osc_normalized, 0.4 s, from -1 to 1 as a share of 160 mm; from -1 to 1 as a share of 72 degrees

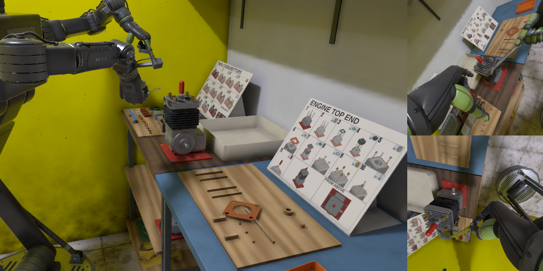R 478 37 277, 13 97 -22, -3 -22 -97, 0, tips 17 44 123, 17 53 124, 7 45 63, -10 43 55, -22 42 51. L 411 252 354, 0 -1 -100, -98 21 0, 72, tips 15 12 123, 15 -105 124, 6 -44 75, -10 -40 66, -21 -39 60. Base. Camera 705 -1100 559, -2 94 -35, 100 4 4

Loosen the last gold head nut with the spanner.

[0.001, -0.019, -0.002, 0.000, 0.000, 0.000, 1.00, 0.000, 0.000, 0.000, 0.000, 0.000, 0.000, 0.000, 0.000, 0.000, 0.000, 0.000, 0.000, 0.000, 0.000, 0.000, -0.005, -0.006, 0.006, 0.000, 0.000, 0.000, -0.49, 0.000, 0.000, 0.000, 0.000, 0.000, 0.000, 0.000, 0.000, 0.000, 0.000, 0.000, 0.000, 0.000, 0.000, 0.000, 0.000, 0.000, 0.000]
